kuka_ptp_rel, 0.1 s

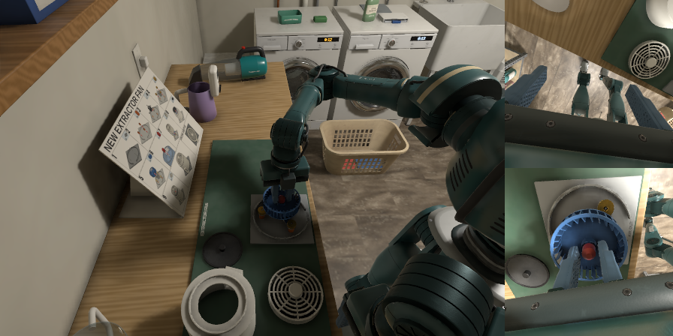R joints 69 58 -71 115 -99 96 149, 412 -251 103, 1 0 -100, -100 8 -1, 26. L joints 115 41 -99 100 -70 94 -122, 449 172 261, 0 0 -100, 0 -100 0, 110. Torso joints 464. Base. Camera 605 225 709, -17 -69 -70, -97 25 -2

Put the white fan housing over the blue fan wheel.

R: PTP_REL {A1 0.92, A2 -0.02, A3 0.61, A4 0.20, A5 1.00, A6 1.12, A7 0.21}
R: GRIP(32.1)
L: PTP_REL {A1 0.01, A2 0.05, A3 0.00, A4 0.06, A5 0.00, A6 -0.01, A7 0.01}
